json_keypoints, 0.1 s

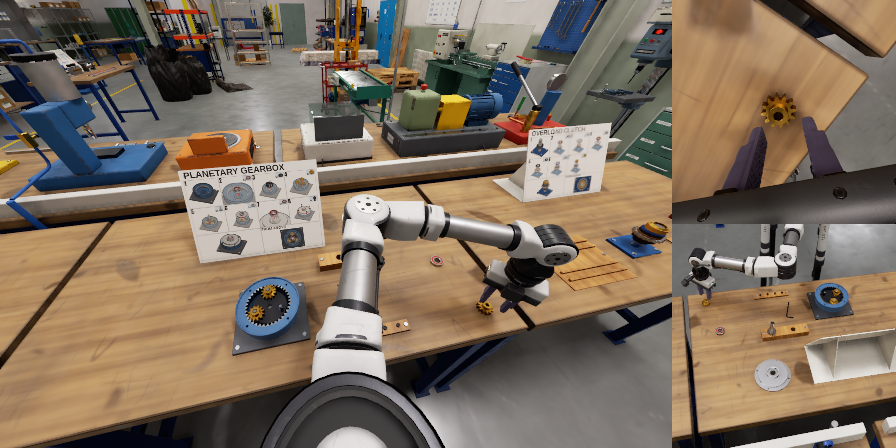R 607 -352 54, -1 1 -100, -44 -90 0, 37. Base. Camera 252 12 607, 72 12 -68, 16 -99 0
{"arm": {"points": [607.6, -353.4, 174.4, 619.0, -326.8, 54.5, 594.2, -378.0, 54.3]}, "base": [0.0, 0.0, 0.000]}

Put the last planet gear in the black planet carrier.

{"arm": {"points": [609.6, -352.5, 175.1, 621.2, -326.9, 55.0, 596.5, -378.2, 55.2]}, "base": [0.1, 0.1, 0.000]}
